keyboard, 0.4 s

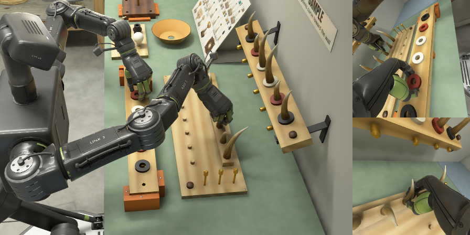R 167 1026 1085, 9 99 13, 78 1 -62, 10, tips 15 36 123, 25 60 125, 7 60 126, -9 40 58, -21 40 52. L -118 1028 1210, 0 100 0, -66 0 75, 40, tips 15 -21 124, 24 -75 125, 6 -75 124, -10 -40 62, -21 -40 55. Base. Camera 1089, 1 69 73, 100 -2 0

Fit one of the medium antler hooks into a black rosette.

R> a20 r49 s16 x10 thumb -1 -3 3 index 1 2 1 middle 0 1 1 ring -1 0 -1 little 0 1 -1 L> d14 r45 s2 e1 z7 thumb 0 11 2 index 0 -8 1 middle 0 -6 1 ring 0 0 4 little -1 0 2
